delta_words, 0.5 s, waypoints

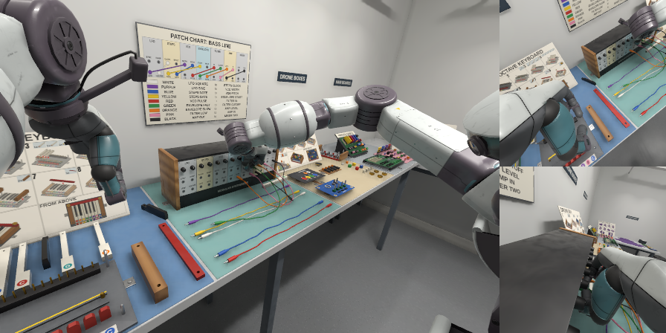R 36 351 890, -5 91 41, 76 -23 61, 0, tips 20 46 132, 27 70 136, 9 56 78. L -213 213 344, 25 96 -9, 49 -21 -85, 8, tips 24 -38 133, 26 -79 135, 9 -55 93. Base. Camera 450, 3 36 93, 100 -7 0

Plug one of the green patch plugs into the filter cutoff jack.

R right 4 up 21 near 12 tipright 1 open 10t503491501i499511499m500498508 L left 1 down 1 close 1t500500500i499499500m500500500 B500500500
